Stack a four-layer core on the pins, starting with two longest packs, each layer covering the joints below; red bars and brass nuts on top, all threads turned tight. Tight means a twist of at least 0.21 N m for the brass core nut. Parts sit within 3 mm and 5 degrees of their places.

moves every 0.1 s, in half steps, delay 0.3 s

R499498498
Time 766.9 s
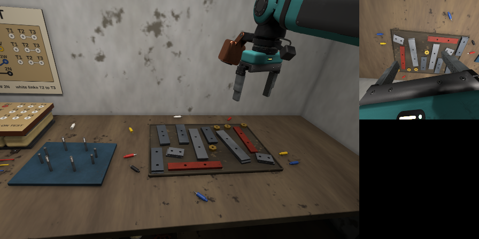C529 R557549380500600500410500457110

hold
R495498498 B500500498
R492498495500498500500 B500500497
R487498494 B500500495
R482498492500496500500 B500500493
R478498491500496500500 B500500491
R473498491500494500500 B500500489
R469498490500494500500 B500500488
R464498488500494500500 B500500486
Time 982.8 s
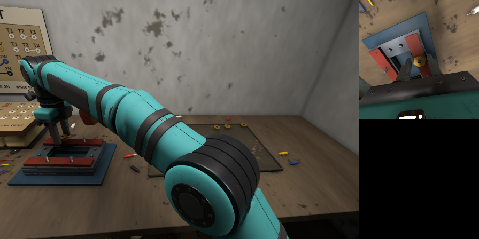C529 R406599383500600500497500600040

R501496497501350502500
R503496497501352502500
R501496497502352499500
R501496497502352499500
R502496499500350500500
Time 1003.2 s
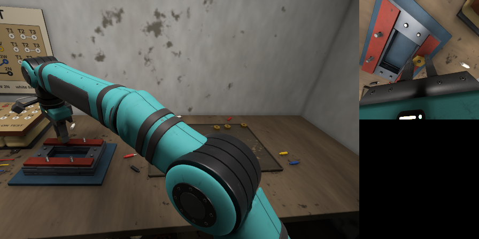C529 R406600383500600500427500569027

hold
hold
R501496496501502502516
hold
hold
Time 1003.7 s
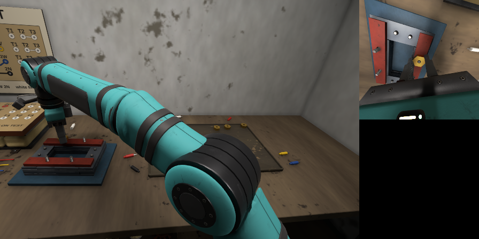C529 R406600383500600500447500585028

hold
R502494499
R504484501
R517468505500494500500
R538454512500484500500
R565450521500472500500
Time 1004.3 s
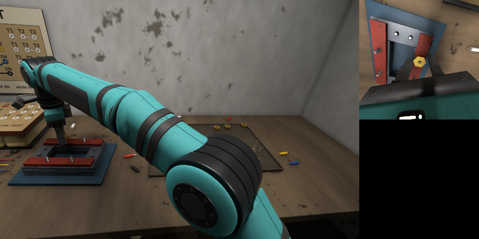C529 R406600382500600500448500585044

R591460528500460500500
R607474536500454500500
R616488537500450500500
R619496540500448500500
R619500540501448497500
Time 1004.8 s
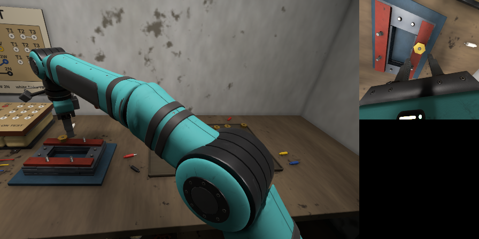C529 R414593386500600500439500579044

R621500539502448499500
R619500540502448499500
R621502539500448500500
R619500540500448500500
R619502540499448498500
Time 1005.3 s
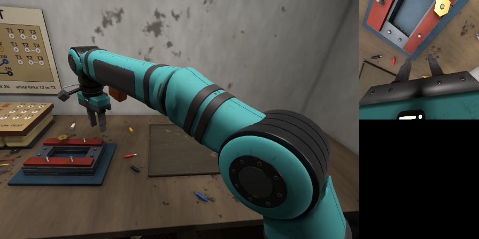C529 R436592393500600500415500553044

R619500540502448499500
R621502539502448499500
R621500539502448499500
R621502539500448500500
R619502540500448500500
